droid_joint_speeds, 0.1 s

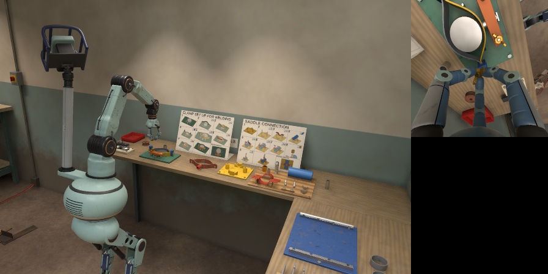R joints -1 18 100 0 53 -120, 470 10 968, 0 0 -100, -52 85 0, 12, tips 0 -16 145, 11 6 144, -11 6 145. Torso joints 239. Base. Camera -1232 -1170 1685, 86 39 -32, 42 -91 3

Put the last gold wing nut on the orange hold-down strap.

[0.51, -0.20, 0.43, 0.11, -0.21, 0.22, 1.00, 0.000, 0.000, 0.000, 0.000, 0.000, 0.000, 0.000, 0.000, 0.000, 0.000, 0.000, 0.000, 0.00]
